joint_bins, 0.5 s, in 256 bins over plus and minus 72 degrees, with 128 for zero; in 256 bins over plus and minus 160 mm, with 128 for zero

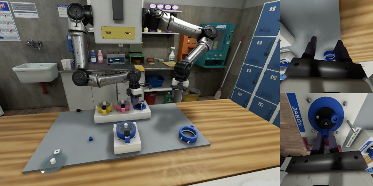R joints 19 4 -70 100 19 -102 147, 278 73 104, 0 0 -100, 97 26 0, 15. L joints 52 71 -97 121 54 -62 35, 315 348 150, 0 0 -100, 42 91 0, 50. Torso joints 574. Base. Camera 1000 -37 504, -89 18 -42, 19 98 2

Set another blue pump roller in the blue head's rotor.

128 129 126 123 128 134 128 0 128 128 128 128 128 128 128 135 129 128 128 128
